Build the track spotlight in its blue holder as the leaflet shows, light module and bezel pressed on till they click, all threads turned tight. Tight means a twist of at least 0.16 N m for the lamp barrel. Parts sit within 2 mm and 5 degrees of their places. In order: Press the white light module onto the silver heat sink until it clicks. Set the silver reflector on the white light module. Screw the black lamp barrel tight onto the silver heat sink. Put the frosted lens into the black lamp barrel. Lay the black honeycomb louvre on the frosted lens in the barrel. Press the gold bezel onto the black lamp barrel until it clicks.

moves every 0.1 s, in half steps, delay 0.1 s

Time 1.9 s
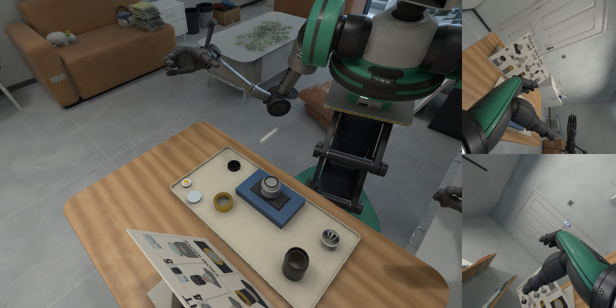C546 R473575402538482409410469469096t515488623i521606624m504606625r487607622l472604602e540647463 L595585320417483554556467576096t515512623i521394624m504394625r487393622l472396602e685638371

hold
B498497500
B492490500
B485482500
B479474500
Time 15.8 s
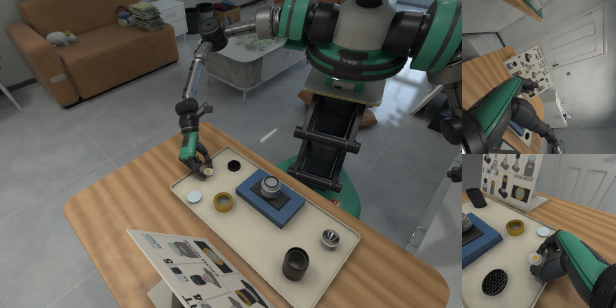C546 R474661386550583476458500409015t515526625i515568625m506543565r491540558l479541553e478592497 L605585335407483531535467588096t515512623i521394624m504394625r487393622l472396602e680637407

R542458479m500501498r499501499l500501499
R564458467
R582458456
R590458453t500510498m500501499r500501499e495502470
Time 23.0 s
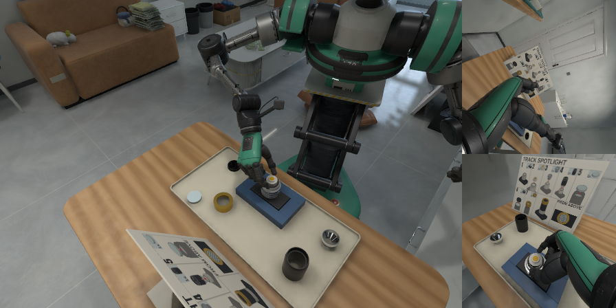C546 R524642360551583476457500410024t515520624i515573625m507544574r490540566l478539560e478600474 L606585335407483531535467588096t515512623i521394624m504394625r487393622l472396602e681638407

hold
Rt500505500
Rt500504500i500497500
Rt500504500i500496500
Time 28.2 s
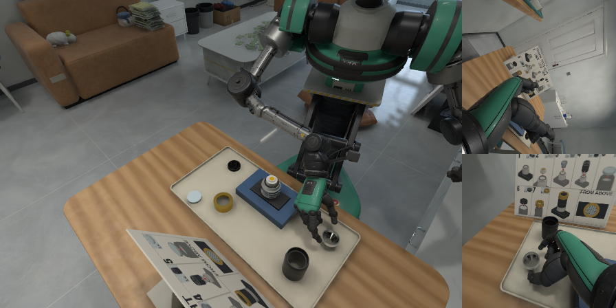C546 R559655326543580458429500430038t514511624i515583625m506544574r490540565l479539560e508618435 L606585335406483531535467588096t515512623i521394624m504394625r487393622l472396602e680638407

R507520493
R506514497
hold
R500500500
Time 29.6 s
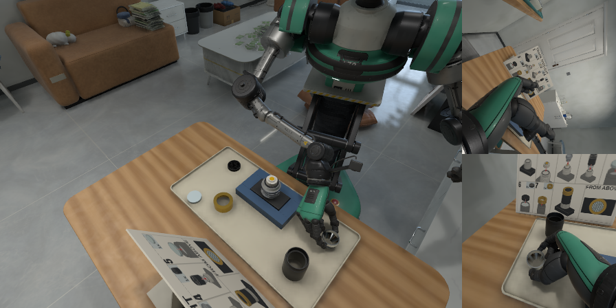C546 R560658325543580457429500430026t515518625i515574626m506544574r490540565l479539560e510619435 L606585335407483531535467588096t515512623i521394624m504394625r487393622l472396602e680638407

Rt501506499i501493499m500500498r500500499l500501498
Rt501509498i501491498m500500497r500500497l501500497
Rm500500497l501500497
Rt501510498i501490498m500500497r500500497l501500497
Rt500510499m500500497r500500497
Rm500500497l500500498
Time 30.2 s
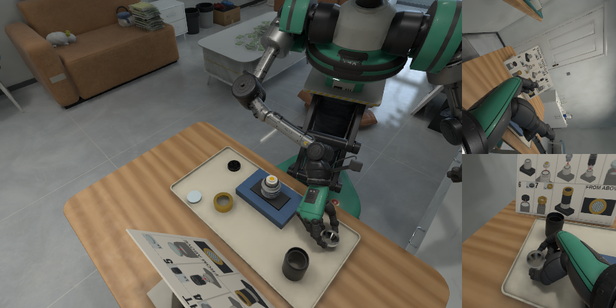C546 R560658325543580457429500430024t515519624i515573625m506544570r490540562l479539556e510619435 L606585335407483531535467588096t515512623i521394624m504394625r487393622l472396602e680638407

Rm500500497r500500497l500500498
R500490500
R499476501m500500497r500501497l500501498
R496464507
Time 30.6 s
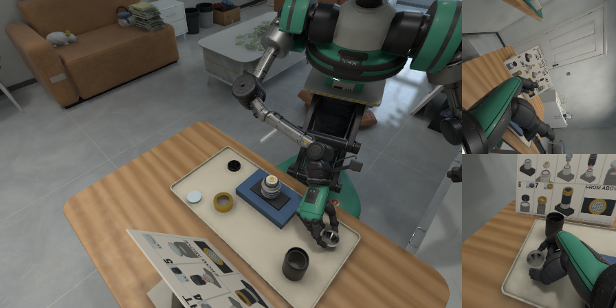C546 R560657325543580458429500430025t515519624i515573625m506544567r490540559l479539553e509618435 L606585335407483531535467588096t515512623i521394624m504394625r487393622l472396602e680638407

R489458517m500500497l500501498e476484508
R478452532e461482521
R463448551m500501498r500501499l500501499e447482536
R457442561e442480547
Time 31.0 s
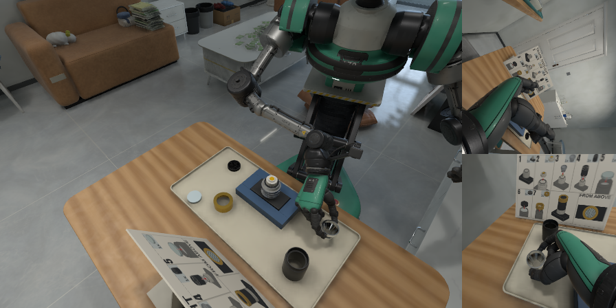C546 R556648330542580457429500430025t515519625i515573625m506544564r490541557l478541551e501615439 L606585335407483531535467588096t515512623i521394624m504394625r487393622l472396602e680638407

R455440565e442476553
R454440567r499501499l500501500
R454442567
R454442567
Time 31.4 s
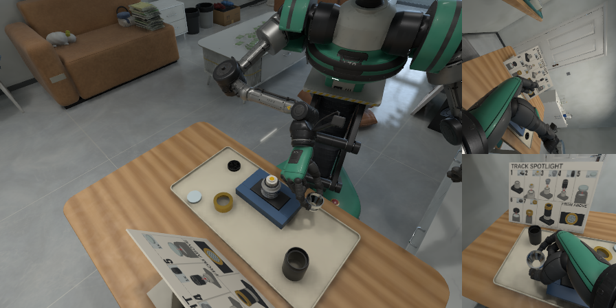C546 R546635344542580457429500430025t515519625i515573625m506545563r490542556l478542551e490610451 L606585335407483531535467588096t515512623i521394624m504394625r487393622l472396602e680638407

R454440567500498500500
R453448571e456460571
R450462574e459458582
R449488575
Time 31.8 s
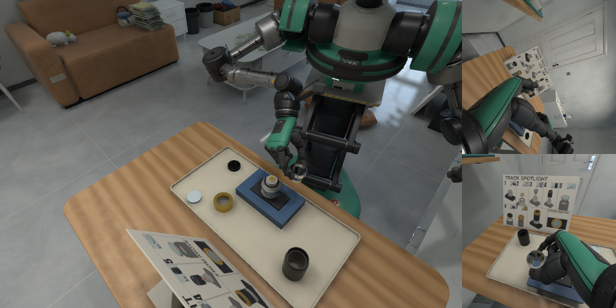C546 R536624359542580457429500430025t515519625i515573625m506545563r490543556l478542551e480602466 L606586335407483531535467588096t515512623i521394624m504394625r487393622l472396602e680638407

R450514574
R458532562
R472532542
R484524523
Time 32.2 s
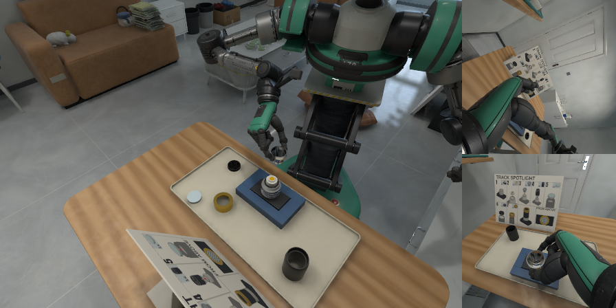C546 R526627373543580457429500430025t515519625i515573625m506545563r490543556l478542551e477597484 L605585335407483531535467588096t515512623i521394624m504394625r487393622l472396602e680638407

R493512510501500501500
R499502501
hold
hold
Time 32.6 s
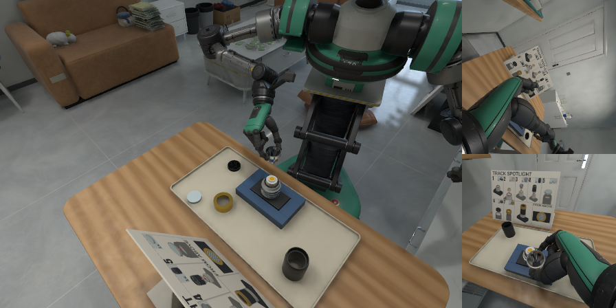C546 R525630375542580458429500429025t515519625i515573625m506545563r490543556l478542551e477596486 L606585335407483531535467588096t515512623i521394624m504394625r487393622l472396602e681638407

R499500483
R497500465
R496500452
R494500448
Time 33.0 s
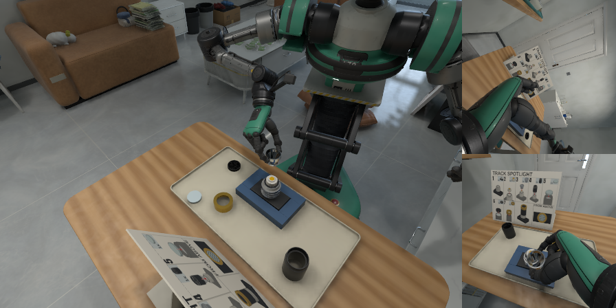C546 R525630370542580458429500429025t515519625i515573625m506545563r490543556l478542551e478599480 L606585335406483531535467588096t515512623i521394624m504394625r487393622l472396602e681638407

R496502455
R496506466e505506472
R498512482
R500516494
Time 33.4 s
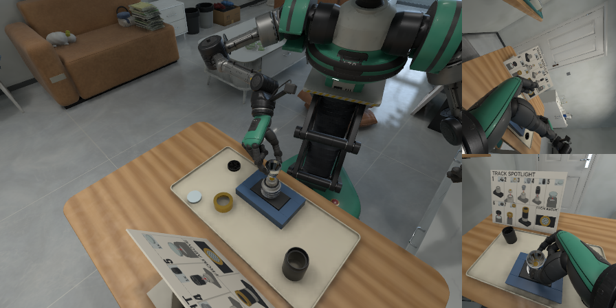C546 R524631361542580458429500429025t515519625i515573625m506545563r490543556l478542551e479601474 L606585335406483531535467588096t515512623i521394624m504394625r487393622l472396602e680638407

R500518500
R500514500
R501508501
hold
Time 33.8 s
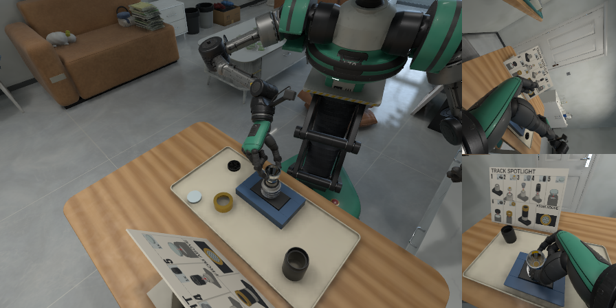C546 R524634360542580458429500429025t515519625i515573625m506545563r490543556l478542551e479603474 L606585335406483531535467588096t515512623i521394624m504394625r487393622l472396602e680638407

hold
hold
Rt501505499i500495499
R500498500t499500500i500499500
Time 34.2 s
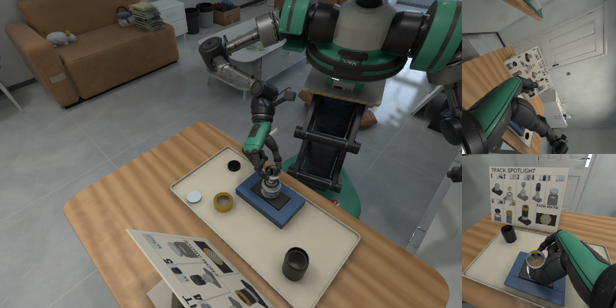C546 R524634360542580458429500429025t515519624i515573625m506545563r490543556l478542551e479603474 L606585335406483531535467588096t515512623i521394624m504394625r487393622l472396602e680638407

Rt500499500i500501500
R500498500t500498500i500502500
Rt500498500i500502500
R499496501t501500500i501500500
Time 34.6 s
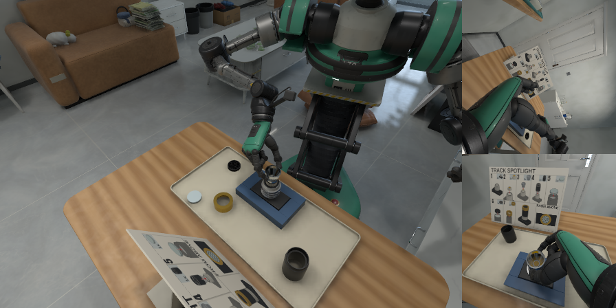C546 R524634360542580458429500429029t515516625i515575625m506545563r490543556l478542551e479603474 L606585335407483531535467588096t515512623i521394624m504394625r487393622l472396602e680638407

R496482504t500495500i500505500m500499502r500499502l500499501
R494466503t500498500i500503500m500499506r500499504l501498503
R497454489t500493500i500508500m500499508l501498506
R502452469t500490500i500512500m500499507r500499506l501499503
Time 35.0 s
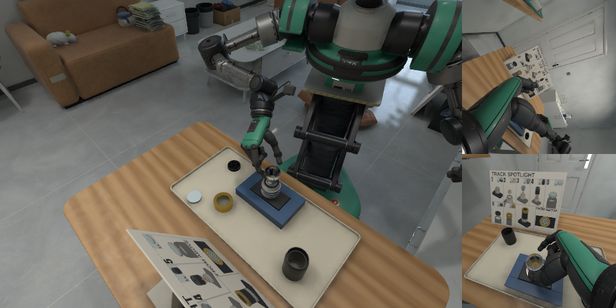C546 R523628360542580457429500430034t515513625i515579625m506543568r490541559l478540554e479601473 L605585335407483531535467588096t515512623i521394624m504394625r487393622l472396602e680638407

R508454445t500485500i500516500m500500505l500500502
R515460432t500483500i500516500m500500503r500499505l500500502
R514470442499500499500t500483498i500516498m500501502r500500502e516496439
R510480460r500500502
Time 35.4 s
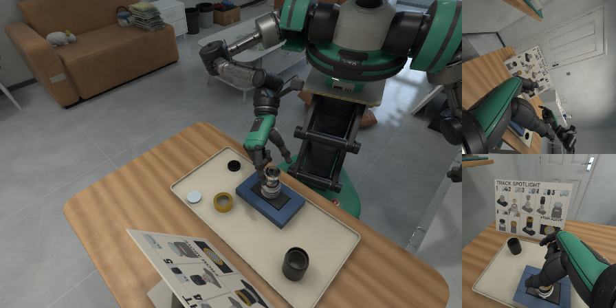C546 R526620348543580458429500429064t515493624i515601625m506543573r490540565l478540557e482601460 L606586334406483531535467588096t515512623i521394624m504394625r487393622l472396602e680638407

R504488481l500500501
hold
Rl501500501
hold
hold
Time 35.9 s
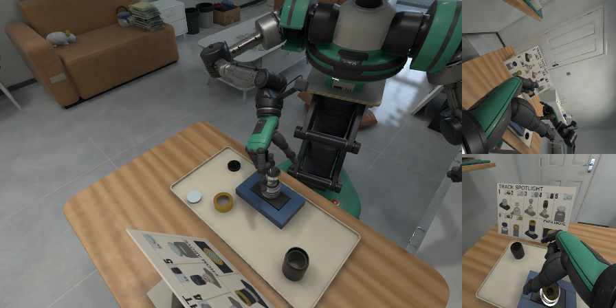C546 R526618345543580457429500429072t515488623i515605624m506544574r490540566l478539559e483600457 L606585335406483531535467588096t515512623i521394624m504394625r487393622l472396602e680638407

Rl500499501
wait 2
Rm500500501
Ri503500500m499501512
Ri506500500m499514535
Ri507501500m499537546
Ri506501500m501557536
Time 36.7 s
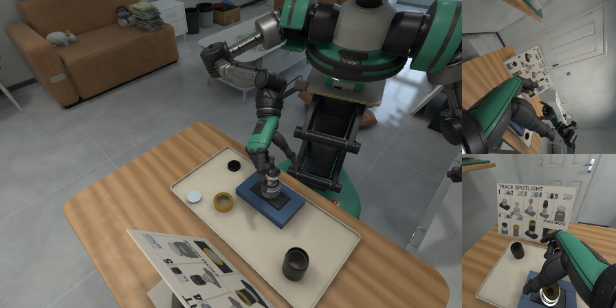C546 R526618345543580457429500429075t515488623i519605624m505549599r490540566l478539559e483600457 L606585335406483531535467588096t515512623i521394624m504394625r487393622l472396602e680638407

Rm501542517
Rm501526502
Rm501512499
hold
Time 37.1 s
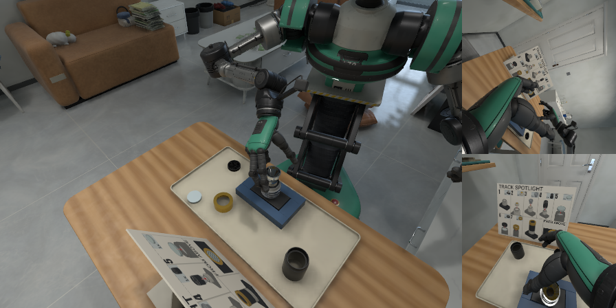C546 R526618345543580457429500429096t515487623i524606624m506601625r490540566l478539559e483600457 L606585335406483531535467588096t515512623i521394624m504394625r487393622l472396602e680638407

hold
hold
hold
R502504489502494504500t500509502i500491502m500495501
R506508476505488510500t500515502i500485502m500489501
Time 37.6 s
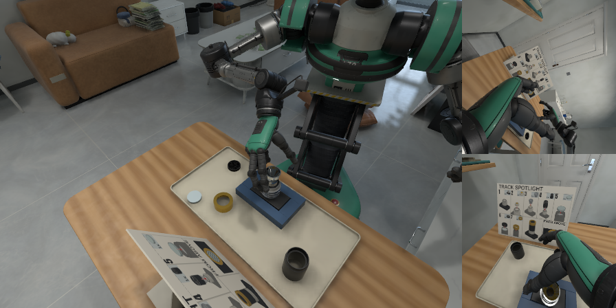C546 R526618345542580457429500429096t515488623i524606624m507606625r490540566l478539559e483600457 L606585335407483531535467588096t515512623i521394624m504394625r487393622l472396602e680638407

R510512460506480514500t500515501i500485501m500487500
R513514451508474518500t500504500i500496500m500489500
R514514447508472521500t500503500i500497500m500495500
R514514447506472522500t500502500i500499500m499500500
